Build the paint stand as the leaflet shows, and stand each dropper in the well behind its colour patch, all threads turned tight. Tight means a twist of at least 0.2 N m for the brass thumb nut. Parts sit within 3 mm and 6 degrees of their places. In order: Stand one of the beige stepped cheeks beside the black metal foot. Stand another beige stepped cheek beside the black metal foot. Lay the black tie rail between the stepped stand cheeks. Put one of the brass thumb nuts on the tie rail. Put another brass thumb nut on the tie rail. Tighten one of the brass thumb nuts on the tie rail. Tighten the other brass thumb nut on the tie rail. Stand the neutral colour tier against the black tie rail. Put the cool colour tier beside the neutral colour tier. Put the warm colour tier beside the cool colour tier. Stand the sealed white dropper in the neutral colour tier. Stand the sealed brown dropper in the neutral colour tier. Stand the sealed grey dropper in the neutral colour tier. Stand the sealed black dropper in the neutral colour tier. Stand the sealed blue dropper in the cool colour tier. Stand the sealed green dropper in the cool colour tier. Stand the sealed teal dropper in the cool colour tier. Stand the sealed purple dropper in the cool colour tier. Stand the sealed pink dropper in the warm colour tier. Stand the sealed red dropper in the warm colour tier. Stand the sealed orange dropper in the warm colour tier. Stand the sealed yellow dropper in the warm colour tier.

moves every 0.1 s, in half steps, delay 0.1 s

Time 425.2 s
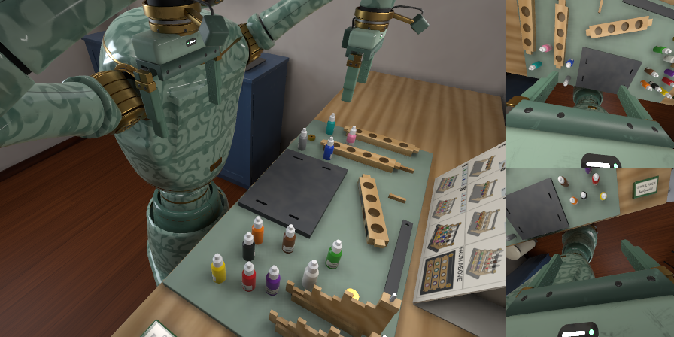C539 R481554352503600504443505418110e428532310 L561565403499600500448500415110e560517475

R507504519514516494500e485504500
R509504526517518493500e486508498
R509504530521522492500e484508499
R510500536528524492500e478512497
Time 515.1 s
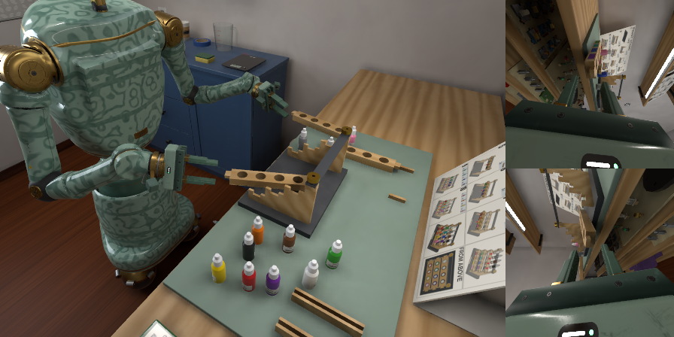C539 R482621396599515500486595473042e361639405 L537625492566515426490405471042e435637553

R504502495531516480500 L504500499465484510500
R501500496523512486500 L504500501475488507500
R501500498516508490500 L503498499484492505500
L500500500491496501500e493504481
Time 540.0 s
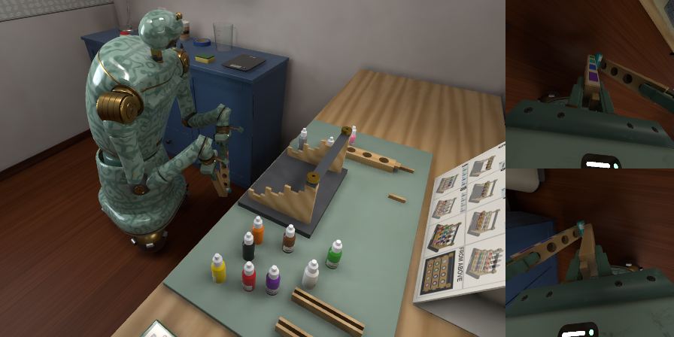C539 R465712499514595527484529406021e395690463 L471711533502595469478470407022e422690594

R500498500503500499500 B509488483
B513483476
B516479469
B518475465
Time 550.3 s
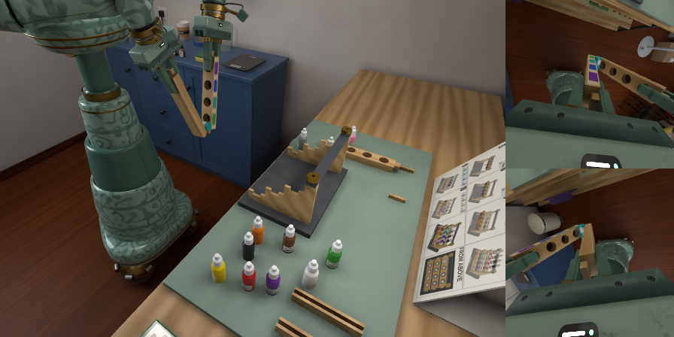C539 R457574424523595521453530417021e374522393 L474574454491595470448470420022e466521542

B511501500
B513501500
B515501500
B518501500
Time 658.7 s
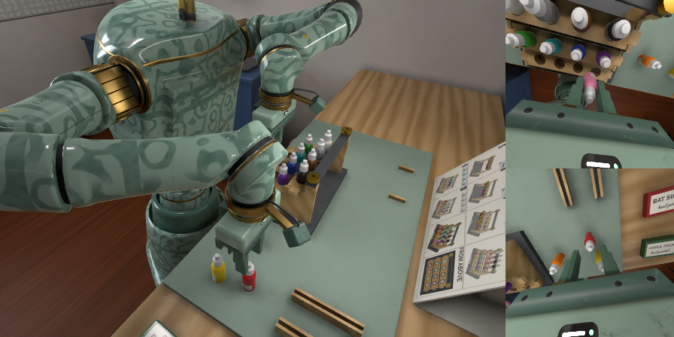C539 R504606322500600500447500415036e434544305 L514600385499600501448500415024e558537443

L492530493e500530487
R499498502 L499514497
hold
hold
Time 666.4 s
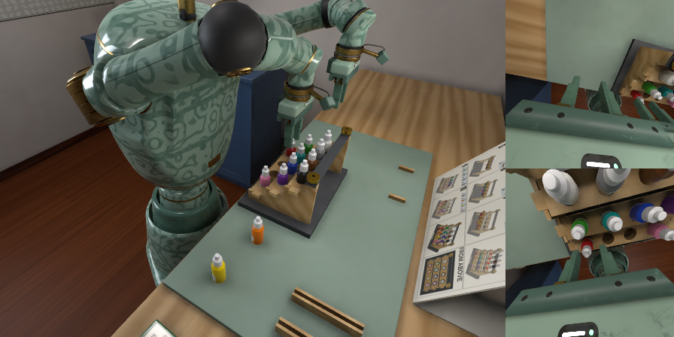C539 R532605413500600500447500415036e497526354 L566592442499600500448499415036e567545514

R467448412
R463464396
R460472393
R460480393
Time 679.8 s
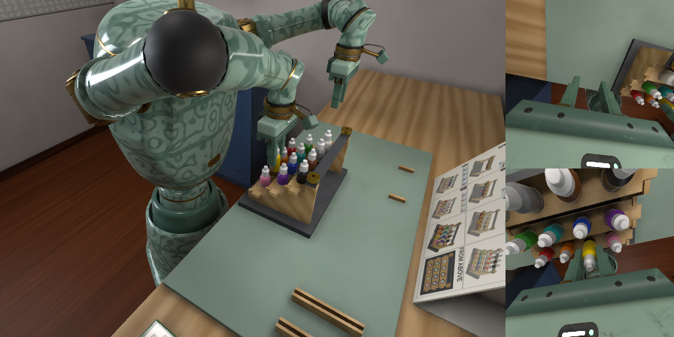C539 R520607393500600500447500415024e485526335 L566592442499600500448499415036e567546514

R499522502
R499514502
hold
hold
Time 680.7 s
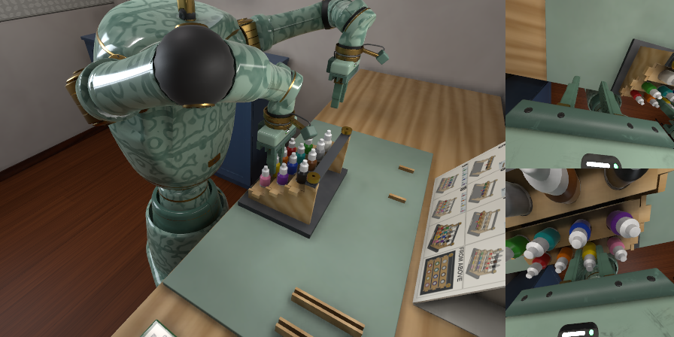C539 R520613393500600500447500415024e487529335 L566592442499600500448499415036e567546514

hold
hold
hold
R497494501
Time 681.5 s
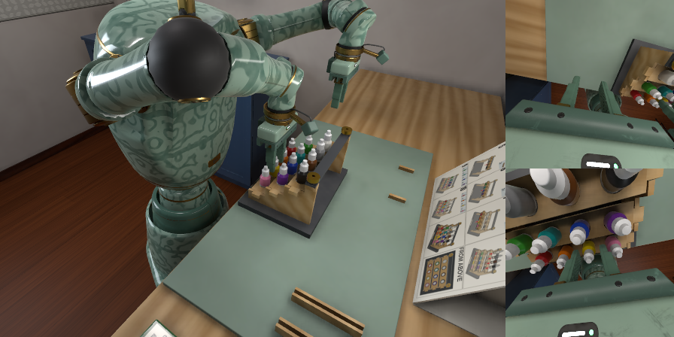C539 R520608392501600500447500415036e486527335 L566592442499600500448499415036e567546514

R480424442
R473446418e421488444
R468464402e415508436
R467474398
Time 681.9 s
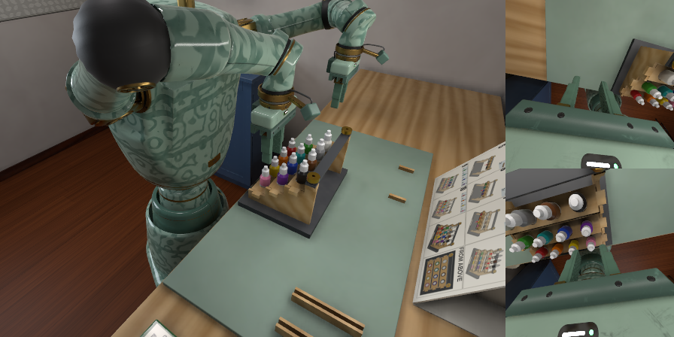C539 R516593379501600500447501415036e472520327 L566592442499600500448499415036e567546514

R466482395
R467488396
R467492396
R467494396
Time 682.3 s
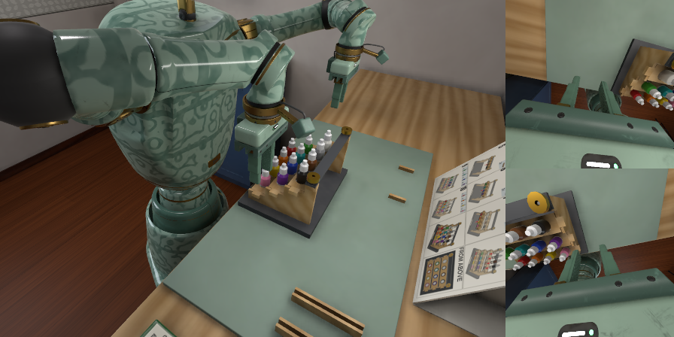C539 R509590357501600501447501415036e453524315 L566592442499600500448499415036e567546514

R472504409
R477512432
R487512462
hold
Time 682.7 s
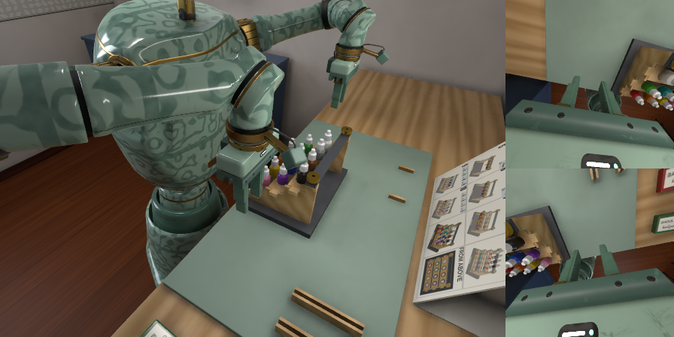C539 R504591340501600501447501415036e439531309 L566592442499600500448499415036e567546514

R499500497
hold
hold
hold
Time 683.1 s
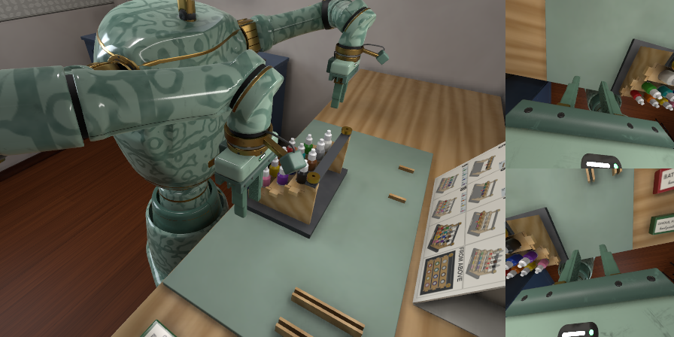C539 R504591340500600500447500415036e438532309 L566592442499600500448499415036e567546514

hold
hold
hold
hold
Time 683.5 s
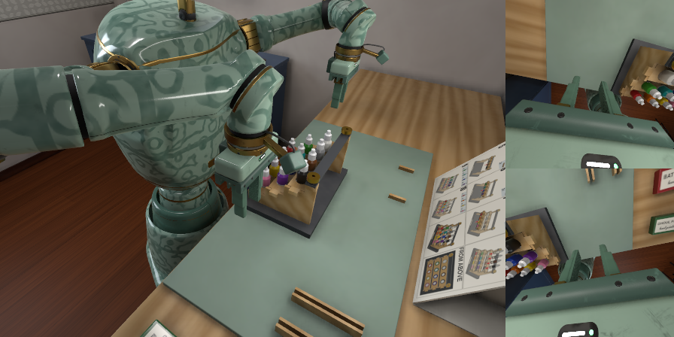C539 R504591339500600500447500415036e438532309 L566592442499600500448499415036e567546514

hold
hold
hold
hold
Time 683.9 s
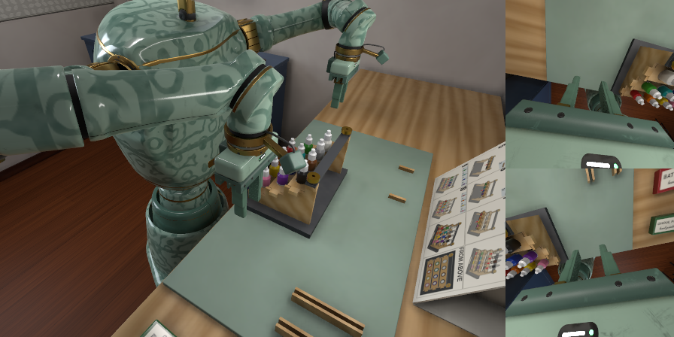C539 R504591339500600500447500415036e438532309 L566592442499600500448499415036e567546514

done
